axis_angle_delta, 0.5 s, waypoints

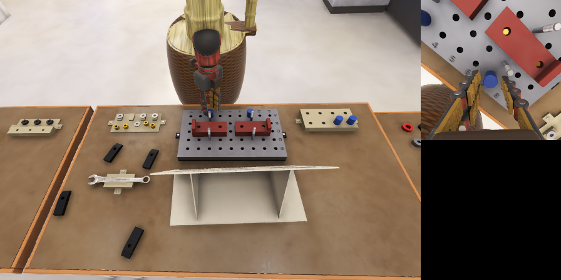R 346 23 80, 0 0 -100, 71 -71 0, 35. Base. Camera 958 61 709, -59 -4 -81, -2 100 -4

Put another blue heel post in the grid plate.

position: 0.8 8.0 6.0; rotation: 0.40 -0.39 0.83 0.5
base: 0.0 0.0 0.0
